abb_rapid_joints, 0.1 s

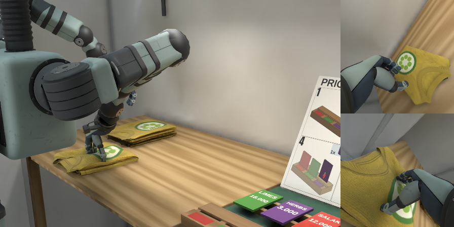R joints 104 -3 63 110 24 10 -70, 307 163 19, 1 2 -100, 2 100 2, 80, tips 13 -7 102, 17 82 105, 3 90 105, -11 90 102. L joints 152 38 10 113 22 -5 -39, 506 296 135, -8 2 -100, -98 17 8, 32, tips 13 -17 104, 18 -62 105, 3 -61 105, -10 -62 102. Torso joints 672. Base. Camera -329 -1055 465, 59 77 -23, 79 -62 -5
T_ROB_R: MoveAbsJ [103.7,-3.0,63.5,109.8,24.4,10.3,-70.4], vmax, fine, tool0;
T_ROB_R: g_MoveTo 79.6;
T_ROB_R: Set_thumb [12.9,-6.6,102.3];
T_ROB_R: Set_index [17.5,81.5,105.3];
T_ROB_R: Set_middle [3.4,89.6,104.5];
T_ROB_R: Set_ring [-10.9,89.9,102.2];
T_ROB_L: MoveAbsJ [152.1,37.8,9.6,113.2,22.2,-5.2,-38.9], vmax, fine, tool0;
T_ROB_L: g_MoveTo 32.3;
T_ROB_L: Set_thumb [12.6,-16.7,104.3];
T_ROB_L: Set_index [18.0,-61.8,104.9];
T_ROB_L: Set_middle [3.3,-61.3,104.7];
T_ROB_L: Set_ring [-10.5,-62.2,102.2];
Set_torso [672.5];
Set_base [0.0,0.0,0.0];

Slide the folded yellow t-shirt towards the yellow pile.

T_ROB_R: MoveAbsJ [103.4,-5.6,63.9,106.8,24.7,9.1,-70.0], vmax, fine, tool0;
T_ROB_R: g_MoveTo 77.7;
T_ROB_R: Set_thumb [12.6,-5.8,102.4];
T_ROB_R: Set_index [17.5,78.6,106.4];
T_ROB_R: Set_middle [3.4,90.1,104.5];
T_ROB_L: MoveAbsJ [152.1,37.9,9.6,113.2,22.2,-5.2,-38.9], vmax, fine, tool0;
T_ROB_L: g_MoveTo 32.6;
T_ROB_L: Set_thumb [12.5,-16.5,104.3];
T_ROB_L: Set_index [17.6,-62.2,104.9];
T_ROB_L: Set_middle [3.6,-61.9,105.3];
T_ROB_L: Set_ring [-10.4,-61.7,102.2];
Set_base [0.2,0.2,0.0];
